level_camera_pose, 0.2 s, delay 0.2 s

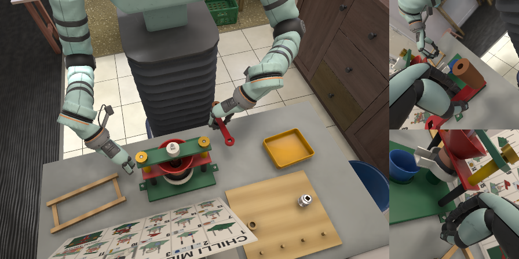R -218 662 289, 0 100 0, 76 0 -65, 13, tips 13 25 104, 19 50 105, 4 52 105. L 60 613 400, -1 100 0, 96 1 28, 13, tips 14 -25 104, 17 -50 105, 4 -50 105. Base. Camera 734, -2 85 53, 100 3 0
R445665322500600500576500435013t500500500i500500500m500500500 L515653350499600500596501528013t500500500i500500500m500500500 B500500500

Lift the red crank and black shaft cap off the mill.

R445677325500600500564500423000t502518494i499488495m500494497 L516674350500600500596500528000t500483495i500511496m500506497
